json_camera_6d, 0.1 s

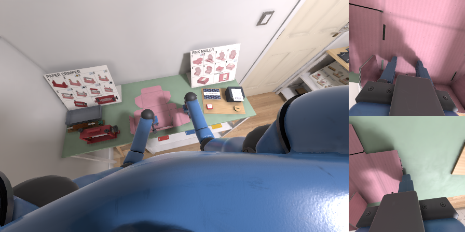R 115 -20 945, 6 42 91, 97 -24 5, 0. L -165 66 915, -3 31 95, 97 -22 10, 50. Base. Camera 1669, 0 -44 -90
{"right": {"position": [0.115, -0.020, 0.945], "rotation": [-0.240, -0.876, 0.418, 0.969, -0.243, 0.048], "gripper": 0.000}, "left": {"position": [-0.165, 0.066, 0.915], "rotation": [-0.237, -0.925, 0.298, 0.971, -0.216, 0.104], "gripper": 0.050}, "base": [0.000, 0.000, 0.000]}

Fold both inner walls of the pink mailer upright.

{"right": {"position": [0.102, -0.024, 0.932], "rotation": [-0.240, -0.873, 0.424, 0.970, -0.229, 0.077], "gripper": 0.000}, "left": {"position": [-0.165, 0.073, 0.930], "rotation": [-0.237, -0.925, 0.296, 0.971, -0.217, 0.102], "gripper": 0.050}, "base": [0.000, 0.000, 0.000]}
